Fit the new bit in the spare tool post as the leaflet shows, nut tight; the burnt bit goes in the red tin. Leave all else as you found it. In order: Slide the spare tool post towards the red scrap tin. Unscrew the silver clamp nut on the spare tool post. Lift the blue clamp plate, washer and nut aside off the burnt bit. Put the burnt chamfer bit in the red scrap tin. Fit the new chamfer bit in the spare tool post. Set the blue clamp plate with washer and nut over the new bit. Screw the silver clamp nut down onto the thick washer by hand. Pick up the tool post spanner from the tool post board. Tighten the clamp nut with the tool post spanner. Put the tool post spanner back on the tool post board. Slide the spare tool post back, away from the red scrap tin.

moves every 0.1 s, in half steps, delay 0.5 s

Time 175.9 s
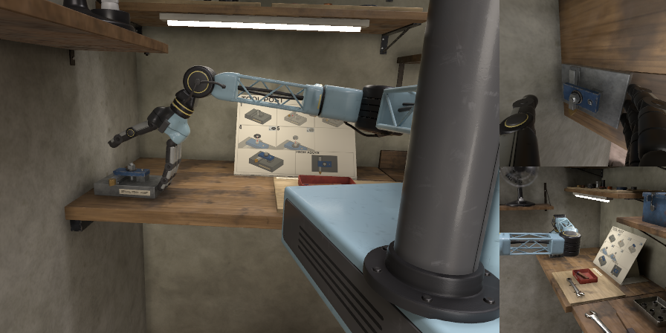C514 R428557491441580505580559495152t500407676i530585680m500584681r470584681e582514470

R480494499i500490503m500482504r500475505e503532497
R497494499i500491502m500484504r500476505e522528496
R520494497i500493502m500486504r500478505e543524495
R540492498i500495501m500488503r500481504e555524492
R552490497i500503499m500495501r500488502
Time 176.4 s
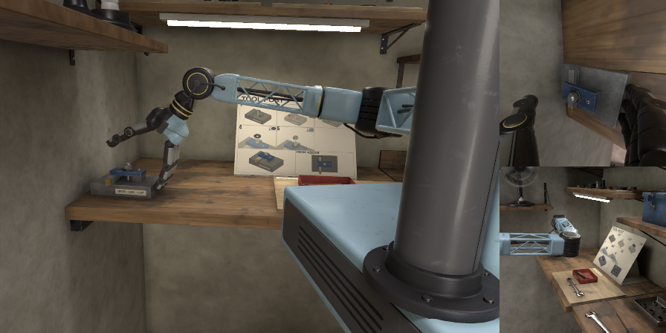C514 R427557491439579505579561495151t500407676i530583681m500582681r470581681e583515469

R564482500501502504500i500511497m500511497r500500499
R573468500504502500500i500512496m500518495r500521495
R578456498506502498500m500517495r500525494
R578454497505502496500i500504498r500520494e568472487
R578454497505502496500r500510496e563474485
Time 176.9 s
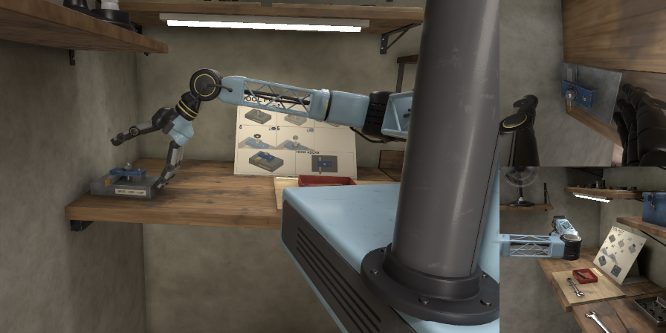C514 R431556490436577505577564495141t500407676i530577682m500572684r470568685e589518469

R578454497505502496500m500502499e562472483
R578454497507502495500e564466482
R573456496507502495500e561468479
R559462497
R542470499503500497500
